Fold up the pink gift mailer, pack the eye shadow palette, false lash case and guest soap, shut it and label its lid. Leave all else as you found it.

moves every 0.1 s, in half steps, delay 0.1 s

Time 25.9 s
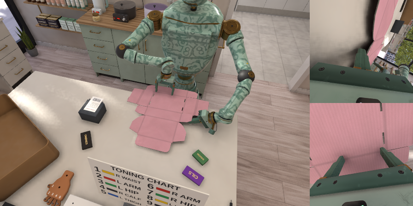C549 R517728470494598483404500530102e451663501 L551729411422557524445418517000e635680455

R471498411 L502498500
R475528427
R484548451
R493550478
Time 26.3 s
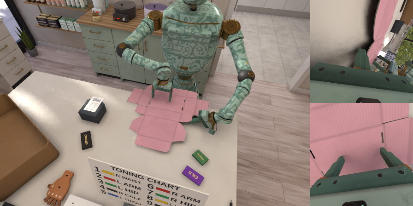C549 R511727452494599484404499530102e453662499 L552729411422557524445418517000e635680455

R498540496 L498496502
R498526502 L486480503
L472466505500500498500
L460466509497500486500
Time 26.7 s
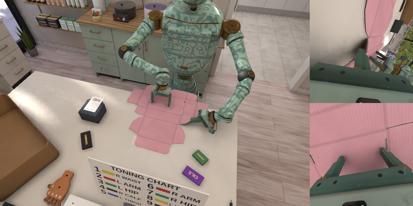C549 R510732449495598482404500529101e455665500 L551727411422557524445418517000e635679455

L452474512493500476500
R498526502 L445488514489500468500e469456473
L445502516489500466500e453456472
L447514516489500466500
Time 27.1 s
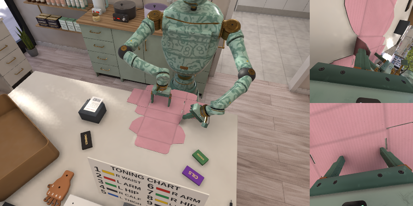C549 R510732449495598483404500529101e454665499 L541722414432570521433429521000e631672451

L449520514489500466500
L458526512491500468500
L466526509493500472500
L478522505495500482500
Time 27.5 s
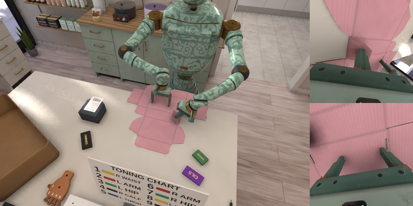C549 R510732449495598483404500529101e455665499 L531726417452586515417450526000e617666447

L486516501496500490500
L494510500498500494500
hold
hold
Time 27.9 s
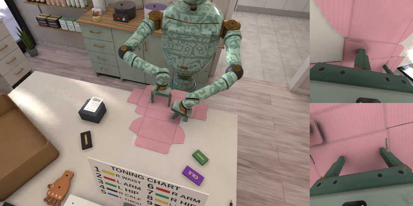C549 R510732449495598483404500529101e455665499 L528729418461591512413459527000e610665447

hold
L498502498
L502496498
L518470499
L540442501498502500500
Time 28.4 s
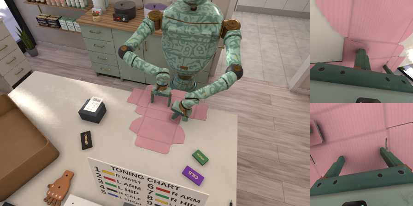C549 R510732449495598483404500529101e455665499 L528729418461591512413459527000e611664447

L555426516488514502500
L559428538476526505500
L554452568468534507500
L545480590464538505500
